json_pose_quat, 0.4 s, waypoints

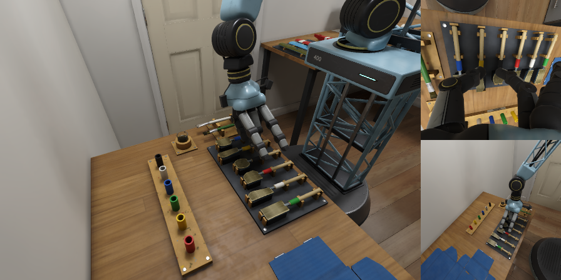R 573 118 87, -8 24 -97, -1 97 24, 20, tips 0 -23 176, 30 124 157, 0 20 178, -30 124 157. Camera 861 539 495, -28 -72 -64, -92 40 -4
{"arm": {"position": [0.573, 0.118, 0.087], "rotation": [0.041, 0.011, -0.992, -0.121], "gripper": 0.020, "thumb": [0.000, -0.023, 0.176], "index": [0.030, 0.124, 0.157], "middle": [0.000, 0.020, 0.178], "ring": [-0.030, 0.124, 0.157]}}

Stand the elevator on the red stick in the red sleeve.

{"arm": {"position": [0.575, 0.208, 0.067], "rotation": [0.171, 0.024, -0.979, -0.112], "thumb": [0.000, -0.023, 0.175], "index": [0.030, 0.125, 0.157], "ring": [-0.030, 0.125, 0.157]}}
